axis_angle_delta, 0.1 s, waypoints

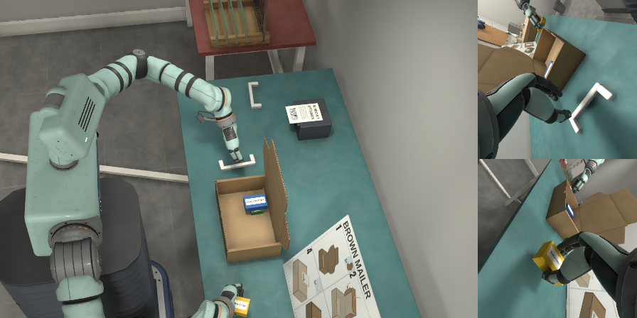R 419 -285 59, 30 -4 -95, 38 92 8, 39, tips 13 14 104, 17 66 105, 3 66 105. L 508 208 74, 33 3 -94, -8 100 0, 30, tips 13 -18 105, 18 -60 105, 4 -61 105. Base. Camera 292 -852 1563, 12 57 -81, 99 -17 3

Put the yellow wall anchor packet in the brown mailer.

right position: 1.7 3.3 5.9; rotation: 0.21 0.27 -0.94 0.3; gripper: 2.5; thumb: 0.2 1.9 -0.4; index: 0.0 -1.3 -0.2; middle: 0.0 -0.7 -0.1
left position: 0.0 0.0 0.1; rotation: -0.09 -0.01 1.00 0.3; gripper: 2.9; thumb: 0.0 0.0 0.0; middle: 0.0 0.0 0.0
base: 0.0 0.0 0.0
